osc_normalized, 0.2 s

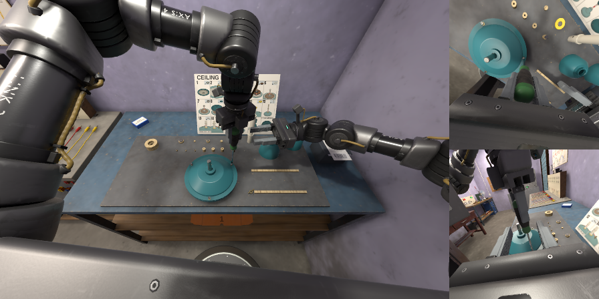R 509 -62 217, -19 98 -6, 98 19 0, 50. L 492 11 219, 0 0 -100, 54 -84 0, 29. Base. Head 6 50. Camera 127 7 587, 64 6 -77, 10 -100 0

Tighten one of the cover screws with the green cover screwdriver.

[0.000, 0.000, 0.000, 0.000, 0.000, 0.000, 0.08, 0.008, -0.005, 0.001, 0.003, -0.002, 0.685, 1.00, 0.000, 0.000, 0.000, 0.000, 0.000]
